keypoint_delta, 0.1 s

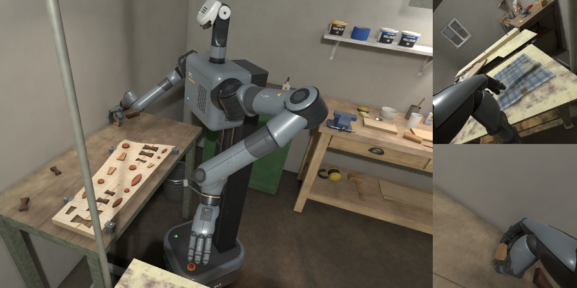R -533 864 1483, -3 100 0, -92 -3 38, 34, tips 17 20 124, 26 73 125, 6 68 124, -14 42 56. L 19 741 557, -1 100 0, 13 0 99, 96, tips 17 13 122, 29 -106 123, 6 -107 125, -18 -107 121. Base. Camera 1725, 6 54 84, 99 -11 0

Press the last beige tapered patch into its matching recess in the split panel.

R500477499487500506514501494t501510498i499491498m500499500r500501500 L500500500
